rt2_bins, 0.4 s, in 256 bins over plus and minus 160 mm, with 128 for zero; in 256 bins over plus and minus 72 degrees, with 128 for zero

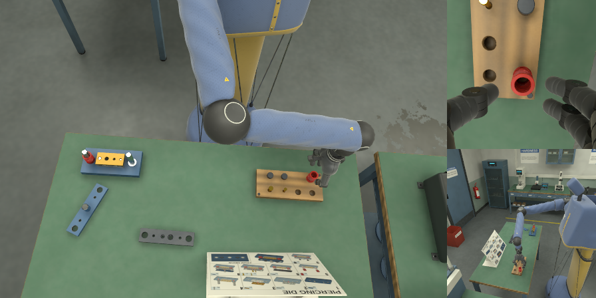R 649 205 117, 0 0 -100, -98 20 0, 55, tips 0 -39 176, 15 38 178, -15 38 178. Base. Camera 1015 -320 1323, -39 13 -91, 15 99 7

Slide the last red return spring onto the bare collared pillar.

0 128 129 117 128 128 128 179 128 132 128 128 123 128 128 124 128 128 128 128
